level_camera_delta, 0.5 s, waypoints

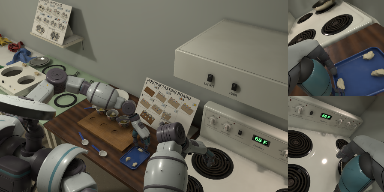R 200 921 784, 0 100 -1, 97 0 25, 119, tips 21 -14 152, 30 130 154, 6 130 155. L -29 1205 1165, -6 99 -9, -81 0 59, 24, tips 21 -27 153, 22 -89 154, 9 -54 93. Camera 1248, 0 58 81, 100 1 0

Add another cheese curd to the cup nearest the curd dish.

R500500500t500500500 L499517500500501500501t500500500i500500500m500500500
